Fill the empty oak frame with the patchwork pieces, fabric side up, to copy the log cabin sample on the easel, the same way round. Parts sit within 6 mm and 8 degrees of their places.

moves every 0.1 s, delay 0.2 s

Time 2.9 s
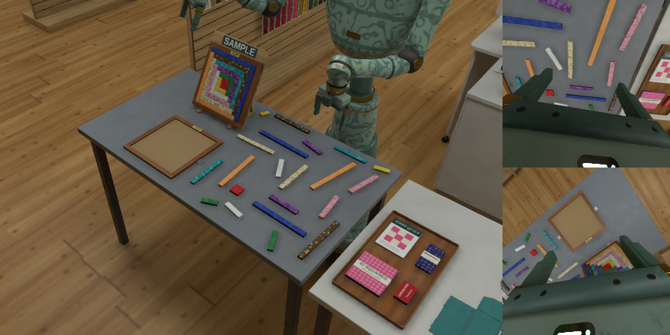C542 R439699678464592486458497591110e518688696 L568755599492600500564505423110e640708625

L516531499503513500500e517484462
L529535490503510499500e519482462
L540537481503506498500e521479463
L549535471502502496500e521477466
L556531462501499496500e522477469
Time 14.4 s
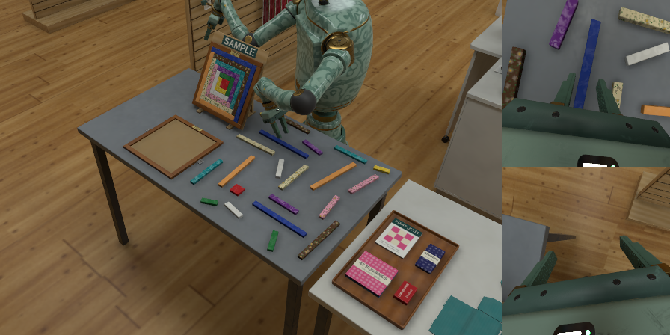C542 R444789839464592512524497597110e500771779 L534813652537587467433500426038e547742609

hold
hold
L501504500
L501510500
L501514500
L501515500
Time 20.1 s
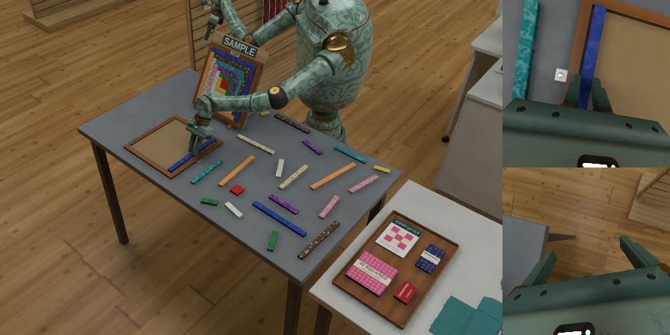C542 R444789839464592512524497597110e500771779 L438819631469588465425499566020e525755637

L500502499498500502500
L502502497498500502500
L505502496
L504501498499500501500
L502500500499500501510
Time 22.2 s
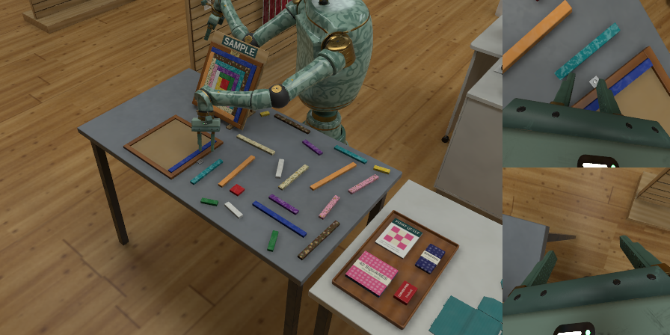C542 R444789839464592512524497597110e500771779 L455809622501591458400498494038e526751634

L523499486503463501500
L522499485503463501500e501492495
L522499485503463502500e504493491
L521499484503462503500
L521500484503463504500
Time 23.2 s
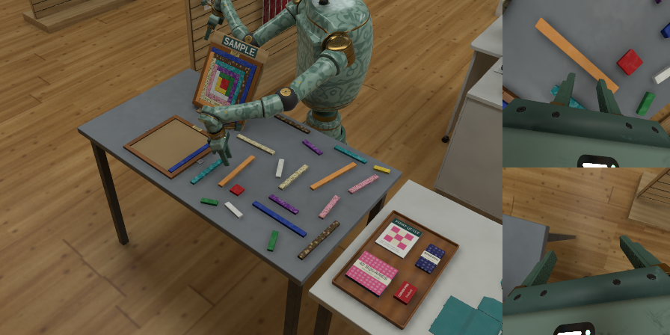C542 R444789839464592512524497597110e500771779 L478809605527596497491499400038e532748624

L518500481499464504500
L517499480498463504500
L516499480498463504500
L516499480498463503500
L516499479497463503500
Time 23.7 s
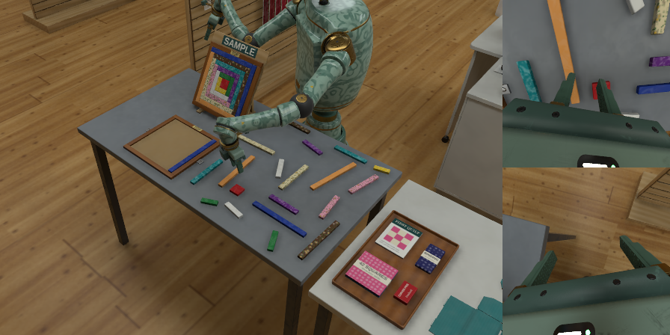C542 R444789839464592512524497597110e500771779 L487809594516598511558499419038e545747612

L515500478497463503500
L514500478496463502500
L513500478496464501500
L513500478496464501500e517492491
L512500478496463501500
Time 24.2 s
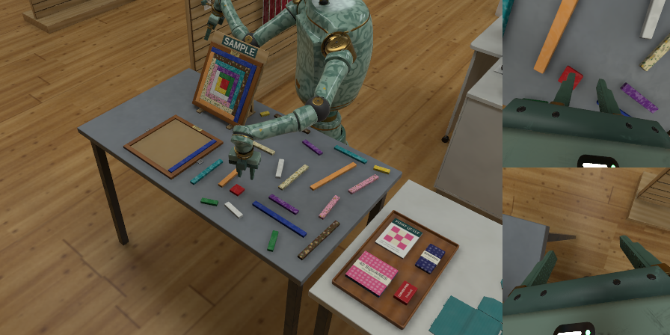C542 R444789839464592512524497597110e500771779 L495809583503599511597500476038e559745604

L511500477496463500500
L512502477496463499500
L511503477496464498500
L510505478496466498500
L508506479497471498500
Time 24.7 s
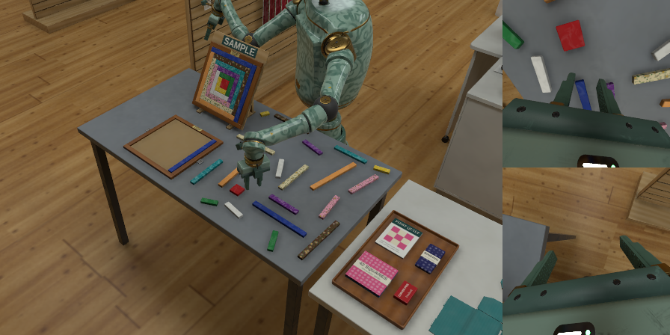C542 R444789839464592512524497597110e500771779 L501810570498600504589500545038e566743601

L506508483498481499500
L504509489499491500500
L503505495
L502501498
hold
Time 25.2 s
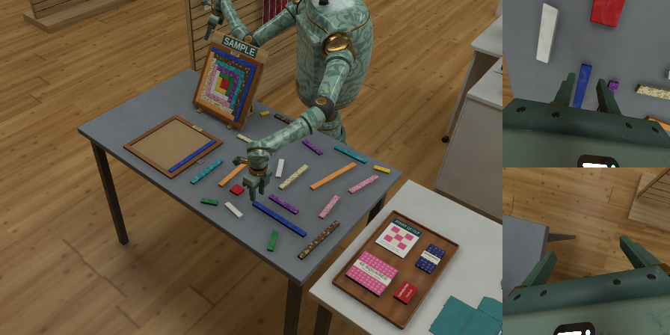C542 R444789839464592512524497597110e500771779 L505814561499600500566500575038e563744602

hold
hold
hold
L500504500
L500510500
L499514501
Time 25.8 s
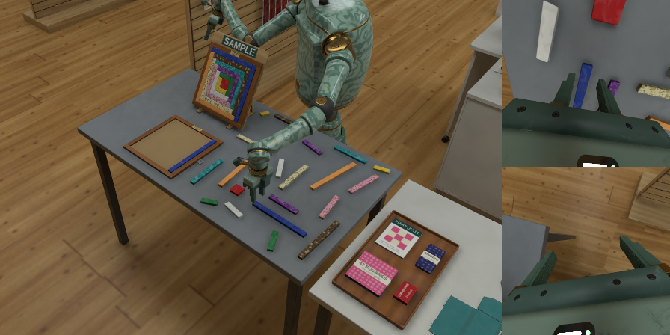C542 R444789839464592512524497597110e500771779 L505815561499600500566501575038e563744602

L499515501
L500513500
L501510500
L501505500
L500502501
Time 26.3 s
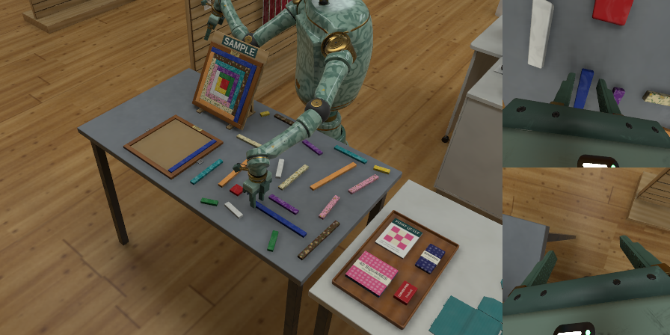C542 R444789839464592512524497597110e500771779 L505822561499600500566500575038e560748605

hold
hold
L501500500500500500473
hold
L500499500
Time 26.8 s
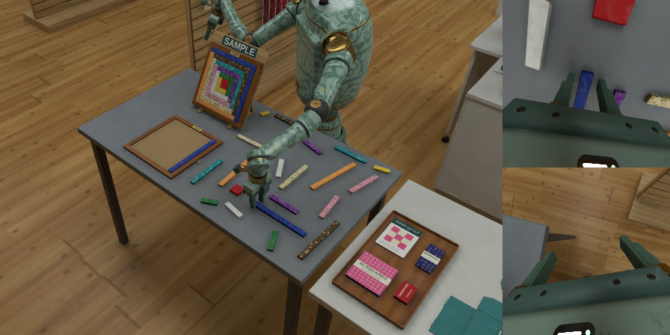C542 R444789839464592512524497597110e500771779 L504823561499600500566501575038e559749605

L500499500
hold
hold
L501492500
L499484501
L492475507500504500500
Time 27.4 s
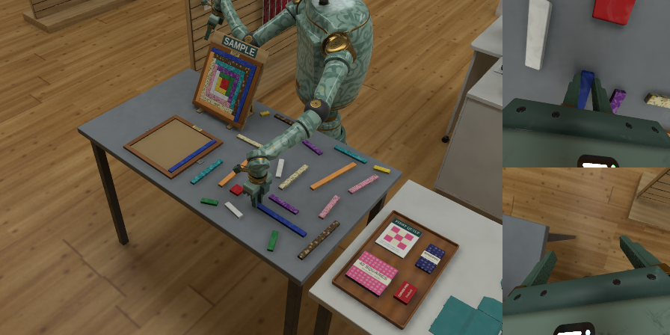C542 R444789839464592512524497597110e500771779 L505822561499600500566501575021e560748605

L484471514500510500500
L476477522500521499500
L471485527500531499500
L469491530500535500500
L470495532500536500500
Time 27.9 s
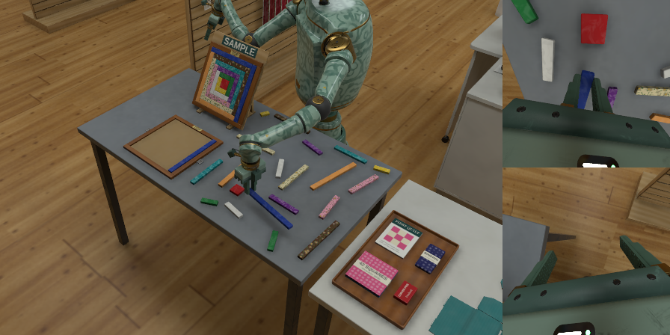C542 R444789839464592512524497597110e500771779 L494810570500600500586500552021e557744605

L471498533500536500500e481500510
L472499534500537500500
L473499535500537500500
L474499535500536500500
L476499536500536500500
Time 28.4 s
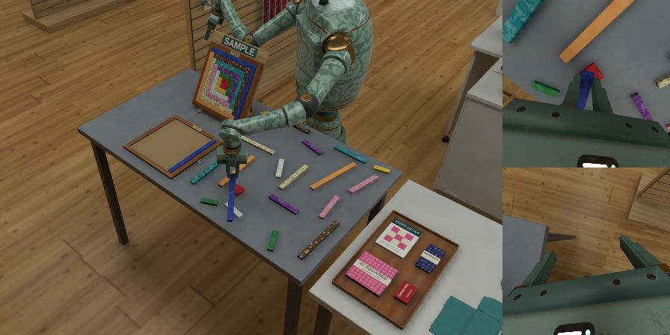C542 R444789839464592512524497597110e500771779 L480809586500600500600500491021e549745609

L477499537500537500500
L478499538500536501500
L480500539500536501500
L482500539500536500500
L483499540500537500500
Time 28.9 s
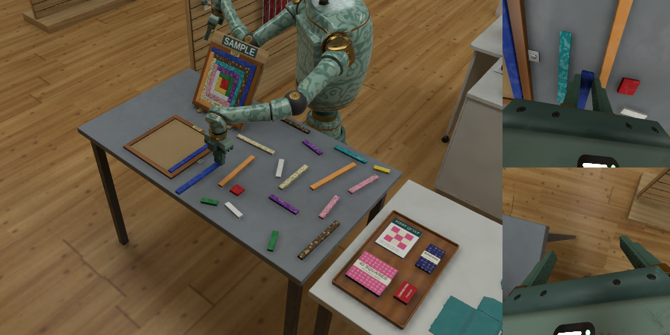C542 R444789839464592512524497597110e500771779 L466809608499600500565501424021e538747618

L484499541500537500500
L485499541500536500500
L487500542500536501500
L488501542500537501500e488501515
L490502542500537501500
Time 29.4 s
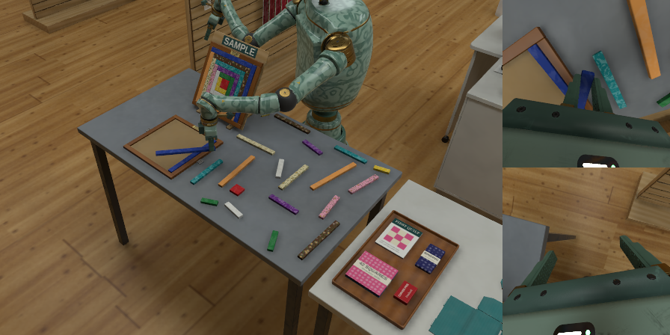C542 R444789839464592512524497597110e500771779 L457809631499600500500500400021e530750627

L491504542500536501500
L493507540500533500500
L495509536500528500500
L497510525501518501500
L498510515501507501500
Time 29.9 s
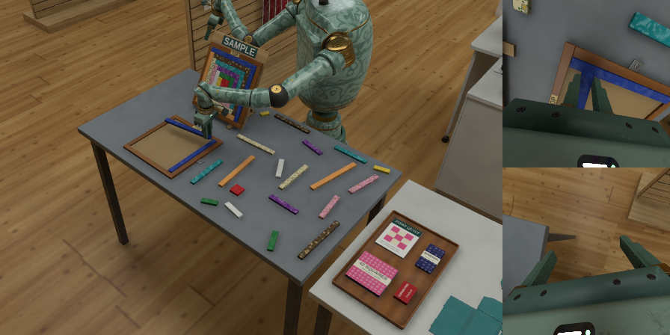C542 R444789839464592512524497597110e500771779 L453812653499600500439499420021e524752637

L499506506
L500501502500500500500
L501499500
hold
L501501500
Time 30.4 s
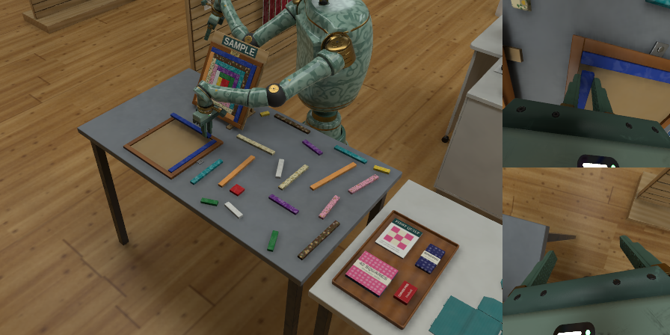C542 R444789839464592512524497597110e500771779 L452815657498600501434500425021e523754639

L501506500
L501511500
L501510499499500500500
L501505499
L502502499
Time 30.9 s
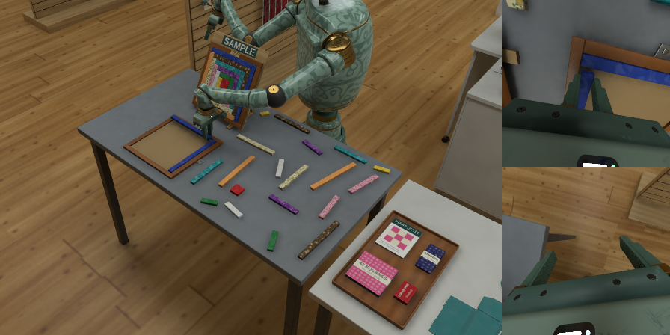C542 R444789839464592512524497597110e500771779 L452819657499600501435500424021e523755640

L503500498
L503501498
L502503500500500499500
L503504502
L504503504499501499500
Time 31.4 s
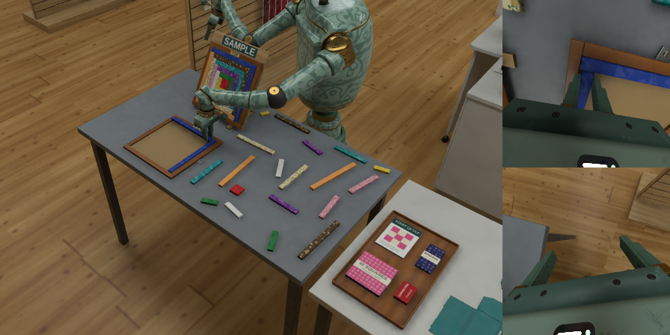C542 R444789839464592512524497597110e500771779 L453820657498600501434499425021e524756640

L503502503
L501501502500500500510
L501500501500500499509
hold
hold
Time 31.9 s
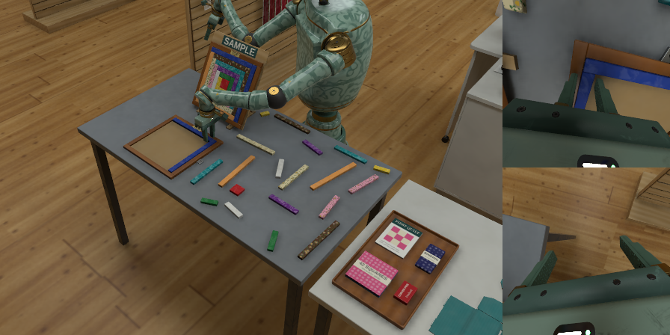C542 R444789839464592512524497597110e500771779 L454821658500600500434499425030e524757641

hold
hold
L501492500
L503484498500501501500
L515478490500505501500
L529475480500509500509
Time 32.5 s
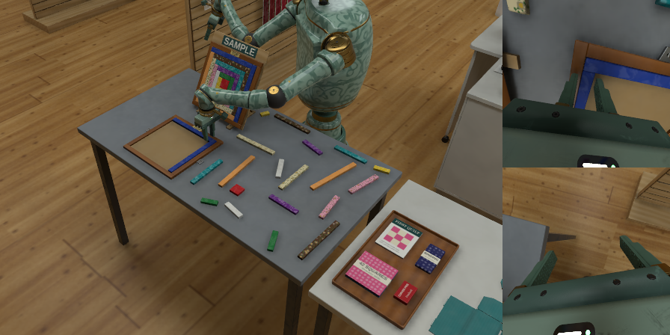C542 R444789839464592512524497597110e500771779 L454819658500600500434499425030e524756641

L541480472501516499500
L548487468501522499500
L551494466500525499500
L551498466500526499500
L551499466501526499500
